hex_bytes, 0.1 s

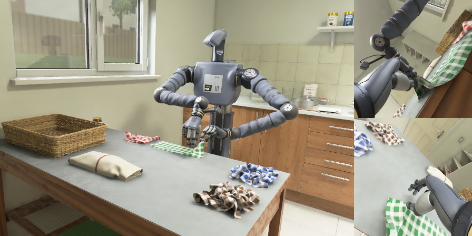R 95 392 1268, -4 100 -8, -45 -9 -89, 29, tips 16 26 123, 27 72 128, 7 68 126, -10 40 63, -22 39 57. L 153 401 1368, -64 47 -60, 58 82 2, 0, tips 14 -39 125, 25 -50 126, 7 -50 126, -10 -43 56, -22 -41 51. Base. Camera 463, 1 21 98, 100 -4 0

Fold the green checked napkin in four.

82380B80880B7F98026ED8008008007EB82D7F78078347F48008008007FD8018117D68438148298187ADFFF800800800800800800800800800800800800800800800800800800
